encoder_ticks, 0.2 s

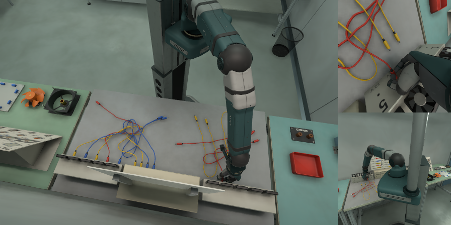R joints 31 77 65 18 -81, 600 -354 45, -15 -60 -78, 67 52 -53, 1, tips 19 35 107, 18 57 109, 7 45 63. Torso joints 867. Base. Camera 490 -578 943, -33 30 -90, 70 72 -1
2395,2923,2792,2254,1125,1,19,35,107,18,57,109,7,45,63,867,0,0,2048

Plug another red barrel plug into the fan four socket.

2395,2922,2795,2253,1125,4,20,32,107,18,60,109,7,45,62,867,0,0,2048
